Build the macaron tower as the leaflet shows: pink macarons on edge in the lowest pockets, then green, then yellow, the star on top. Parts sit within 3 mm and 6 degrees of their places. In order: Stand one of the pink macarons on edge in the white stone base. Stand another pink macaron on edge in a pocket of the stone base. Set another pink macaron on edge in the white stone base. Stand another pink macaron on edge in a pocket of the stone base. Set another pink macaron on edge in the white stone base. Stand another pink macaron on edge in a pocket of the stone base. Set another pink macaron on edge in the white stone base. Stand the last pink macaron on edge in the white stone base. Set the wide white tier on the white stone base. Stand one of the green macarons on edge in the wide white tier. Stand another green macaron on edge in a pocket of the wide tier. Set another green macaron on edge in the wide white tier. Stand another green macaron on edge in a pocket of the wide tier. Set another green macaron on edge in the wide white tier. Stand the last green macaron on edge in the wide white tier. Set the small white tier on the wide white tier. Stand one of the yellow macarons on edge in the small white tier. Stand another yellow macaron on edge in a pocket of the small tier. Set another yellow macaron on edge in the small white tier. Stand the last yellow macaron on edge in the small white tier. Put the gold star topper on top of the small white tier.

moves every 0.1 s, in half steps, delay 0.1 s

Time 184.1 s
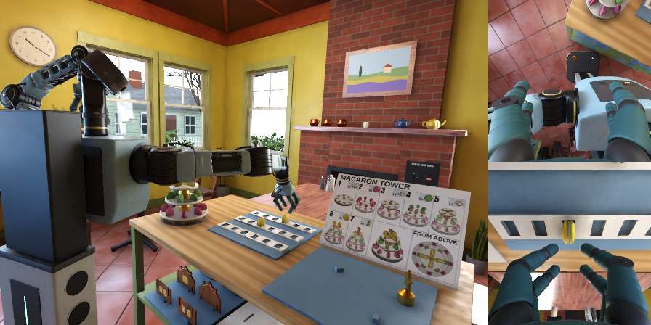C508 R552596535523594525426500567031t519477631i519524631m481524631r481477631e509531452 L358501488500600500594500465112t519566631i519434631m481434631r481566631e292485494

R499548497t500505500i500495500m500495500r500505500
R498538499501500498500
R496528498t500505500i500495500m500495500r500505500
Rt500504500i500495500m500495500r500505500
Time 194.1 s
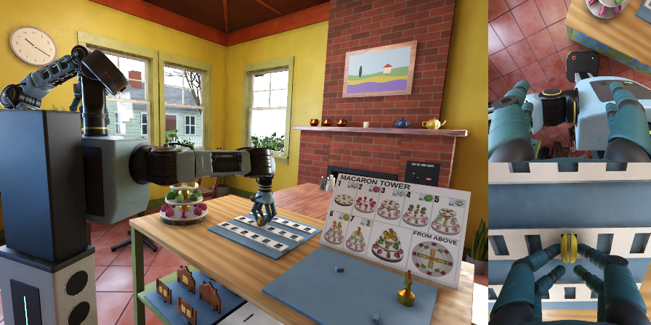C508 R524604525500600500426500567018t519482631i519517631m481512629r481487629e510530451 L358501488500600500594500465112t519566631i519434631m481434631r481566631e292485494

R436402549500498500500
R403402570498494499500
R381408584498492499500e454458580
R366412586500492500500
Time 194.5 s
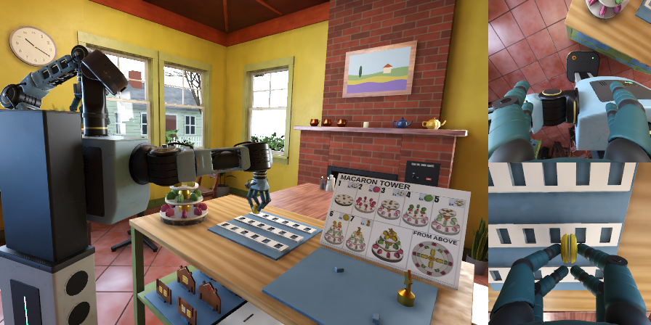C508 R513588533500600500425500566018t519482631i519516631m481508628r481491628e506524459 L358501488500600500594500465112t519566631i519434631m481434631r481566631e292485494

R359414582500492500500
R356416574500490500500
R352416570500490500500
R349418562501490503500
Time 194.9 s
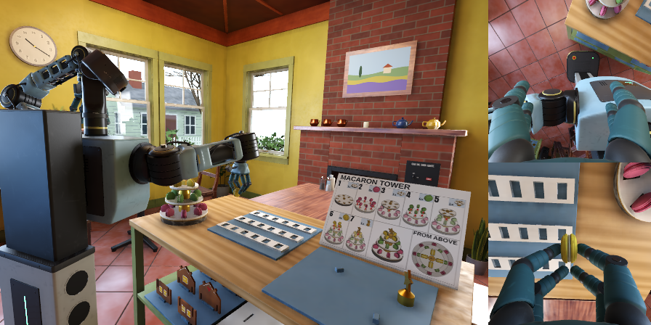C508 R490574547501600500422501562018t519482631i519516631m481508628r481491628e494517473 L358501488500600500594500465112t519566631i519434631m481434631r481566631e292485494

R346418556502490501500
R340430548502490501500
R335442541502492501500
R337468533500492500500
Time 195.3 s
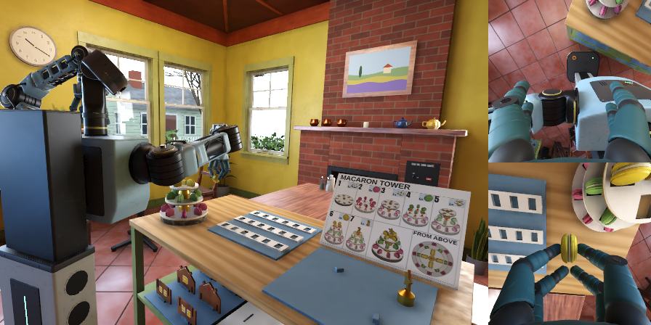C508 R464561557500600500418500557018t519482631i519516631m481508628r481491628e478512484 L357501488500600500594500465112t519566631i519434631m481434631r481566631e292485494

R350492524
R390518515
R434530508502498501500
R470526501
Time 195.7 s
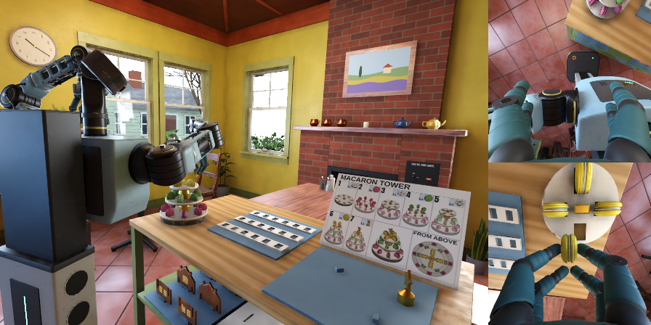C508 R440560562501600499417501555018t519482631i519516631m481508628r481491628e464513490 L357502488500600500594500465112t519566631i519434631m481434631r481566631e292485494

hold
hold
hold
hold
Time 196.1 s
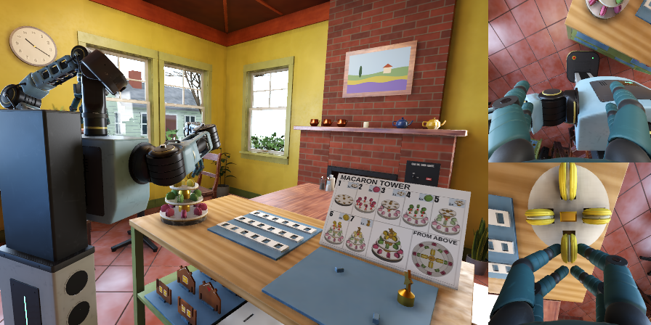C508 R438563562500600500416500555018t519482631i519516631m481508628r481491628e464514490 L357501488500600500594500465112t519566631i519434631m481434631r481566631e292485494

hold
R502500496
R504500495
R504500495
R504500495
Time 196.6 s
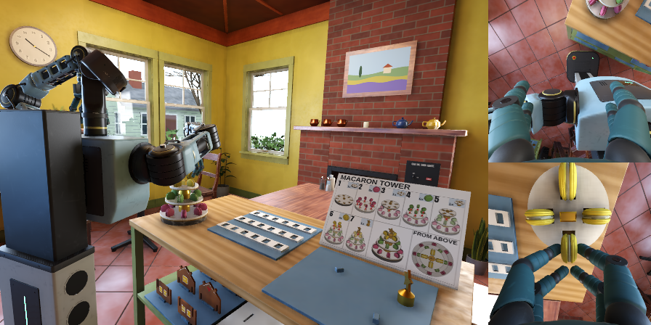C508 R438563562500600500416500555018t519482631i519516631m481508628r481491628e465514490 L357502488500600500594500465112t519566631i519434631m481434631r481566631e292485494

hold
hold
hold
R499514497
R499526497
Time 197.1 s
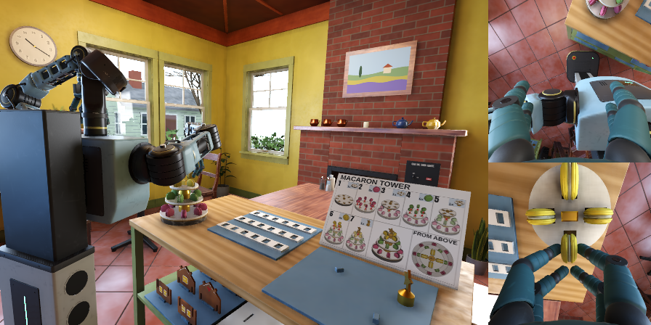C508 R439563562500600500416500555018t519482631i519516631m481508628r481491628e465514490 L357502488500600500594500465112t519566631i519434631m481434631r481566631e292485494

R501532498
R501526498
R502516496
R502510496t500504499i500493498
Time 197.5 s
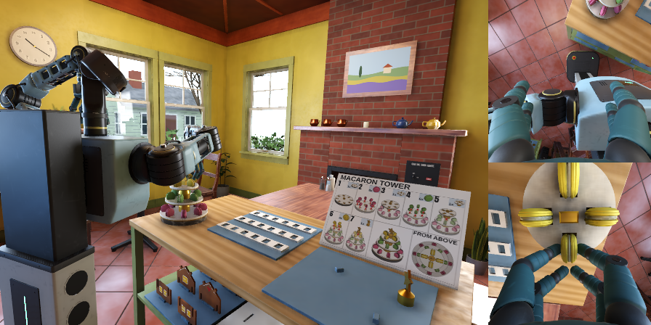C508 R438568562500600500416500555018t519482631i519516631m481508628r481491628e466516490 L357502488500600500594500465112t519566631i519434631m481434631r481566631e292485494

Rt500501500i500498500
R501500498t500499500i500501500m500501500r500499500
R501496498t500497500i500503500m500504500r500497500
R501490498t500495500i500505500m500506501r500494501
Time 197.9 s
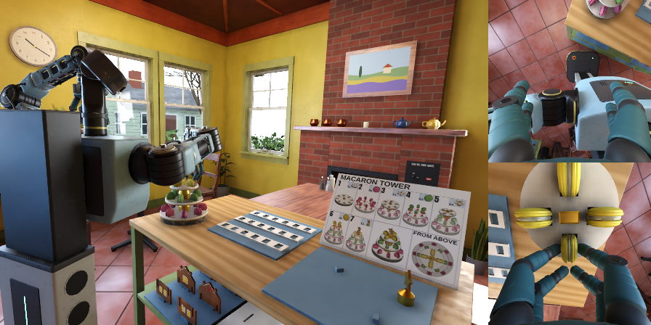C508 R438569562500600500416500555020t519481631i519518632m481509628r481491628e466517490 L357501488500600500594500465112t519566631i519434631m481434631r481566631e292485494

R502470496t500493500i500506500m500511502r500490502
R504446491t500497500m500511502r500490502
R525436472r500491502
R552440450503498499500t500504500i500497499m500503501r500497501
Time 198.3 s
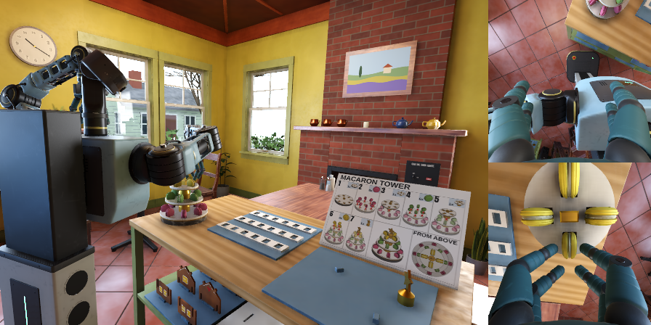C508 R439563562500600500416500555031t519476631i519523632m481519630r481481630e467513489 L357502488500600500594500465112t519566631i519434631m481434631r481566631e292485494

R586460420506496496500t500503499i500493498m500495499r500505499
R612482395509494495500t500503500i500497500m500499501r500501501e643472403
R626500379510492494500t500502499i500496499m500496499r500504499
R629512374510492494500t500499501i500501501m500501501r500498501
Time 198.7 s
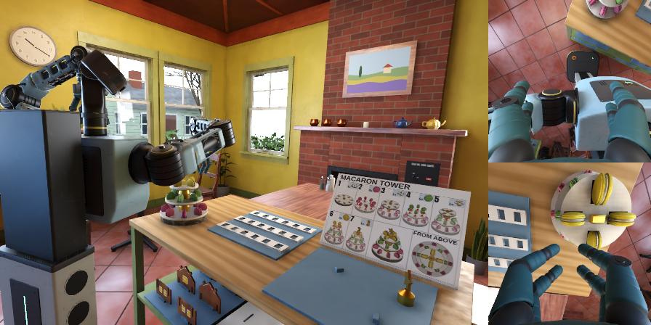C508 R453557549502600505415499553024t519479631i519519631m481518631r481482631e489508475 L357502488500600500594500465112t519566631i519434631m481434631r481566631e292485494

R629520374511492492500t500501500m500502500
R628526376511492492500
R620530383510492494500t500501500
R609530391507494495500
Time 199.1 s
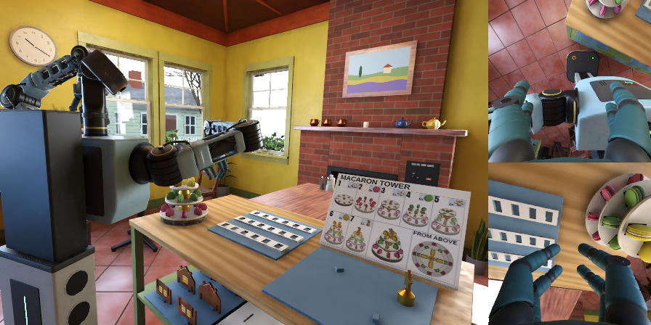C508 R475560529506599513413499549024t519480631i519520631m481520631r481481631e507512450 L357501488500600500594500465112t519566631i519434631m481434631r481566631e292485494

R587524414504496495500
R562518437
R536510464499498497500
hold
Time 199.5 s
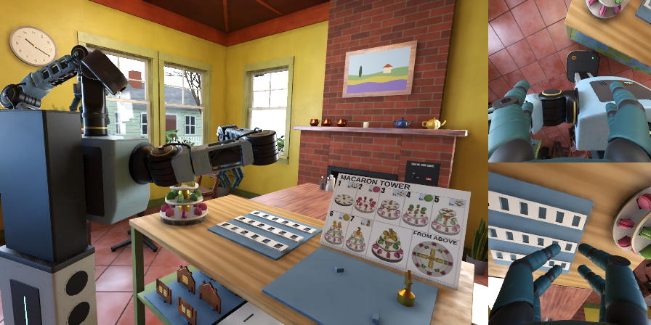C508 R489564515508598517411499546024t519480631i519520631m481520631r481480631e513518434 L358501488500600500594500465112t519566631i519434631m481434631r481566631e292485494

hold
hold
hold
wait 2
R496498498
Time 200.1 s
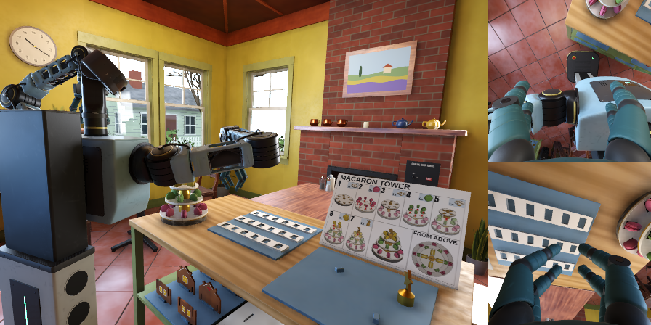C508 R491565514508598516411500546024t519480631i519520631m481520631r481480631e513518434 L358501488500600500594500465112t519566631i519434631m481434631r481566631e292485494

R496498500
hold
hold
hold
B500499500
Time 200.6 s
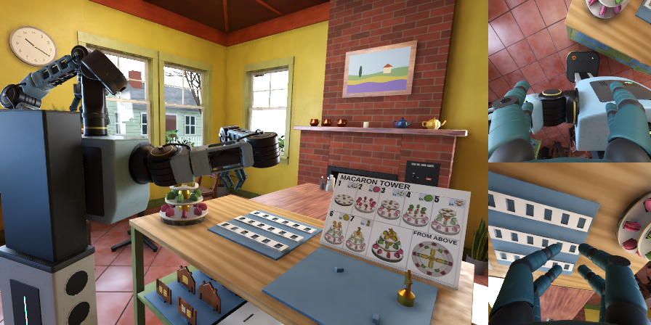C508 R490565514508598516411500546024t519480631i519520631m481520631r481480631e513518434 L358501488500600500594500465112t519566631i519434631m481434631r481566631e292485494

B497491500
B491478500
B485464499
B482455499
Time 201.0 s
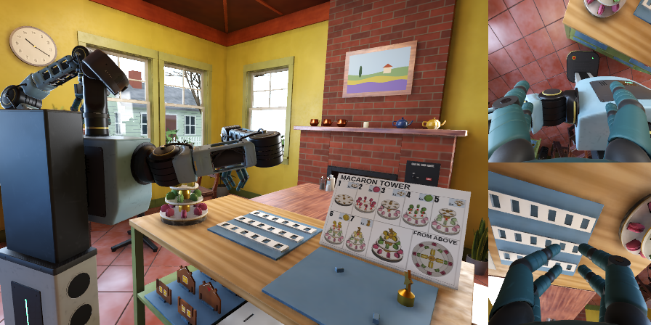C508 R496564509509598516411501546024t519480631i519520631m481520631r481480631e520518428 L363502483500600499594499465112t519566631i519434631m481434631r481566631e299484487

B481452499
B483457499
B488468499
B494484500
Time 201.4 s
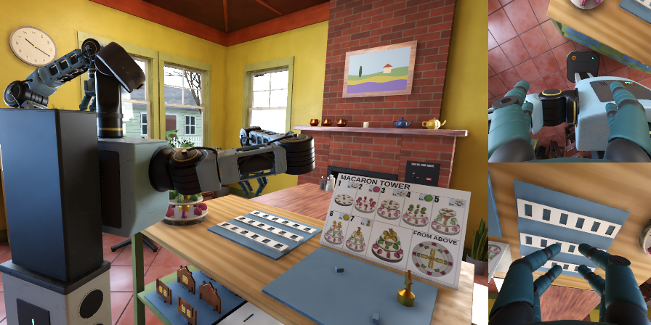C508 R513565494508598517411499546024t519480631i519520631m481520631r481480631e534518415 L381501468499600500594501465112t519566631i519434631m481434631r481566631e313485475

hold
hold
hold
hold
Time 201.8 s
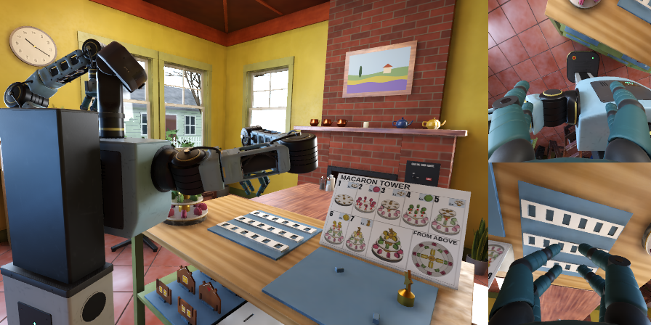C508 R511564495509598516411500546024t519480631i519520631m481520631r481480631e535518414 L379502469500600499594500465112t519566631i519434631m481434631r481566631e314485474

hold
hold
hold
hold
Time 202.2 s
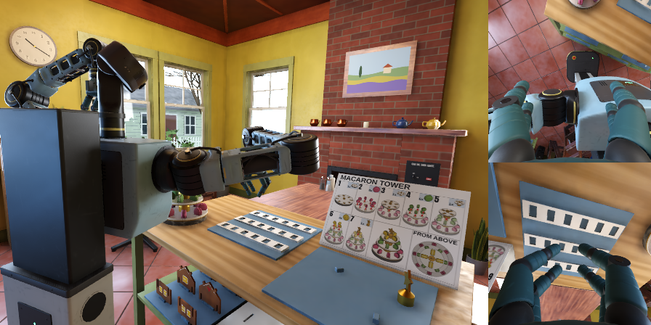C508 R513565494508598516411500546024t519480631i519520631m481520631r481480631e535518414 L380501468500600500594500465112t519566631i519434631m481434631r481566631e314485474

hold
hold
hold
E510500
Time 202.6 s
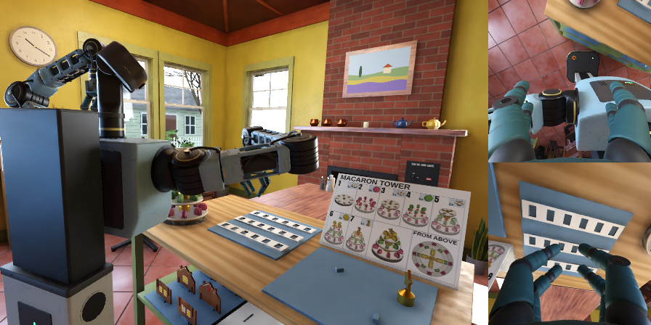C508 R512565494508598516411500546024t519480631i519520631m481520631r481480631e535518414 L380501468500600500594500465112t519566631i519434631m481434631r481566631e314485474

E529500
E546500
E547500
hold
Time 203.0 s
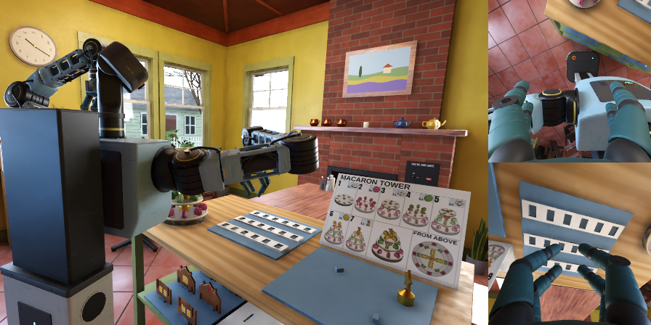C508 R512565494508598516411500546024t519480631i519520631m481520631r481480631e535518414 L380501468500600500594500465112t519566631i519434631m481434631r481566631e314485474

hold
hold
hold
hold
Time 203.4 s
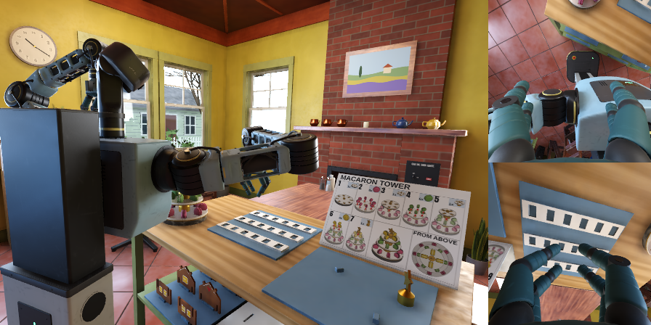C508 R512565494508598516411500546024t519480631i519520631m481520631r481480631e535518414 L380501468500600500594500465112t519566631i519434631m481434631r481566631e314485474

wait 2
R519502479
R543506457503498500500
R579512424505496496500
R605516399508496496500
R622520384509494495500
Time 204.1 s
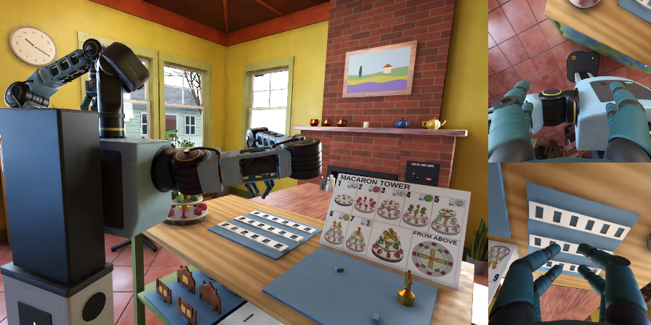C508 R521566486509598518411500545024t519480631i519520631m481520631r481480631e536524400 L380501469500600500594500465112t519566631i519434631m481434631r481566631e314485474

R628522376509494495500
R629522375510494493500
R628522374512492491500e444566379
R629520372513492493500e437562391
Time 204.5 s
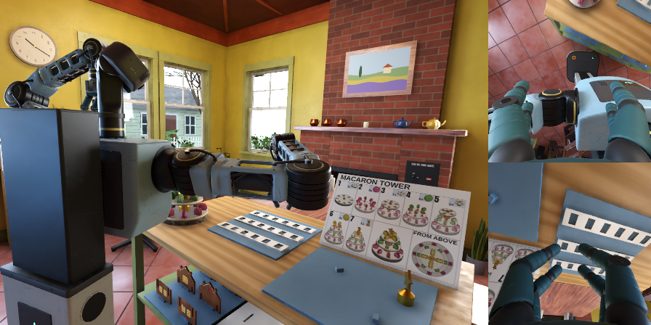C508 R542570467510596526409499541024t519480631i519520631m481520631r481480631e529535376 L380501468500600500594500465112t519566631i519434631m481434631r481566631e314485474

R629522372513492493500e437560411
R630522373513492493500e444546432
R630522373515492491500e452536448
R630522373515492491500e464526465
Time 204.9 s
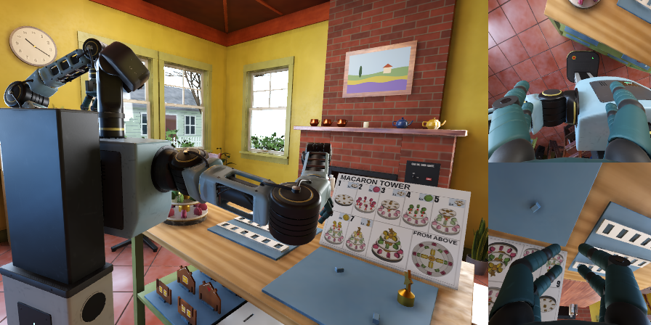C508 R564573446512593534407498536024t519480631i519520631m481520631r481480631e520544363 L380501468500600500594500465112t519566631i519434631m481434631r481566631e314485474

R630522373513492493500e477518480
R630520373512494491500e494512498
R629520375510494493500e510502513
R626520380510496493500e525492527
